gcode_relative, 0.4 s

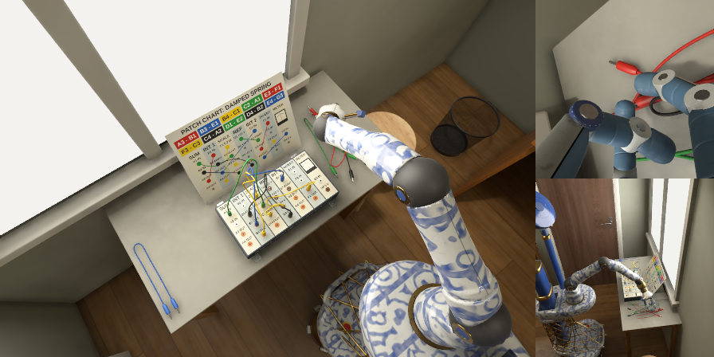R 704 -182 68, 38 -60 -71, -37 60 -71, 26, tips 0 28 102, 15 9 146, -15 9 147. Base. Camera 340 359 995, 30 -22 -93, -58 -82 1

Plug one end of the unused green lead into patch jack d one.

G91 G1 X9.9 Y-10.9 Z-23.7 A-0.3 B0.7 C1.5 S25.4
